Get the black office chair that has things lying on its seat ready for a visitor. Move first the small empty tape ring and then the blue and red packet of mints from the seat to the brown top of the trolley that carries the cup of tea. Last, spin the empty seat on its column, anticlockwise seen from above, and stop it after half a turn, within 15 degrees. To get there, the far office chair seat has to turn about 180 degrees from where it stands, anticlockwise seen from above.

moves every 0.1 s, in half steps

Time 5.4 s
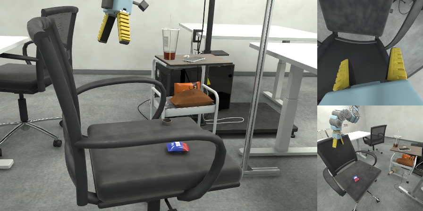C519 R464529479487597477564491424092e445467544

hold
B502500506
B506500520
B512500537
B517500551
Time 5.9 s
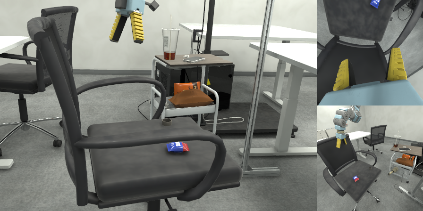C519 R477529489489597476570491430092e451467550

B520499559
B519498559
B517497551
B512497538
B506499520
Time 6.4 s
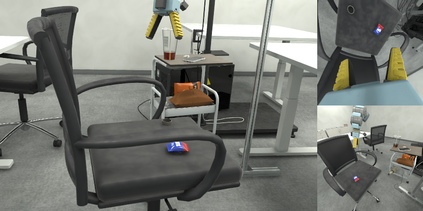C519 R505529514494597475582491444092e469467571

hold
hold
hold
hold
hold
R500500502
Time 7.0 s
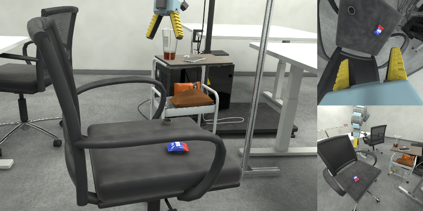C519 R505529514494597475582491444092e469467572

R501498510495504493500
R504498518492510487495
R501500524492512483500
R502496518491510481493
R503500522495510480500
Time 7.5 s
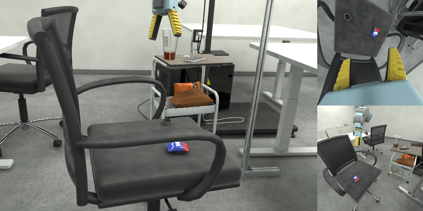C519 R505528519504595470576477439085e467469583

R505498522497512478497
R505498522499510476500
R501500522501510476497e481516537
R503498522505510477500e480520529
R505496522507510477497e482516519
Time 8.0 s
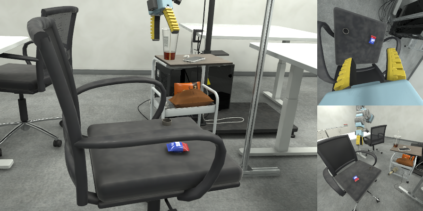C519 R506528525522593470562463431080e463473593

R505500522511508476500e482508515
R503500524515508476497e481508509
R505498522517508477500e480510503
R505496520519508479497e481510494
R505498522524506481500
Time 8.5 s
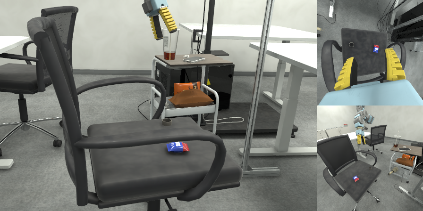C519 R507527531540590480548461421072e457475595

R503500526526506482497
R503498526528506486500e491498481
R501498524531506488496e490504471
R501498520533504491500e491500465
R501498522534504495497e497492462
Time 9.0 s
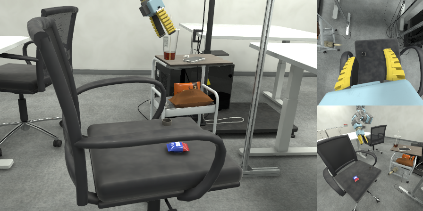C519 R508527537550587499539477411067e455475590

R503496522536504497500
R503498522534502499500
R500498514522500501500
hold
hold
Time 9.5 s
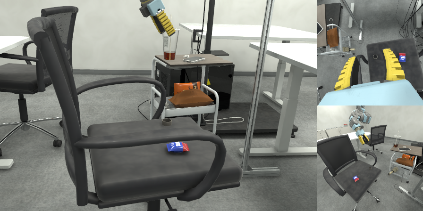C519 R508526542551584520537500407064e455473582

hold
hold
hold
R500502500
R500508500e498514498
R500516500e498522498
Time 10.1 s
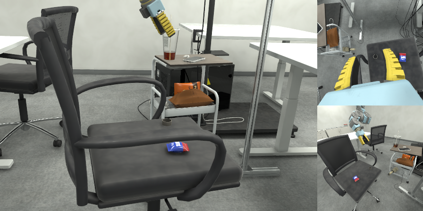C519 R508528542551584520537500407064e455474582

R500524500e500526500
R500530500e500530500
R500536500e500538500
R500542500e500542500
R500550500e498546500
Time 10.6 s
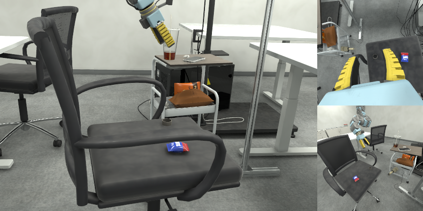C519 R508538542551584520537500407064e454484582

R500552500e498546500
R500548500e498546500
R500542500e500542500
R500540500e500540500
R500538500e500540500
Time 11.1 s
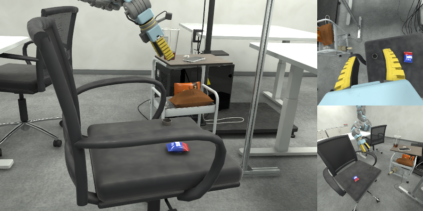C519 R508550542551584520537500407064e454496582

R500538500e500540500
R500538500e500540502
R498542500e500540502
R498544500e500542500
R500542500e500542500
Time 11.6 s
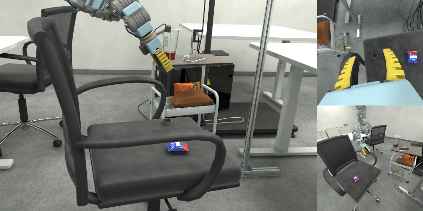C519 R508562542551584520537500407064e454507582

R502542500e500542500
R500540500e500540500
R498538500e500540500
R500540500e500542500
R500540500e500542500
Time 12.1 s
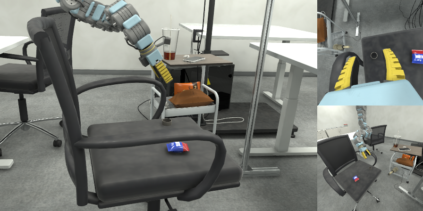C519 R508573542551584520537500407064e454518582

R500542500e500540500
R500540500e500538500
R500536500e500538500
R500536500e500538500
R500540500e500538500
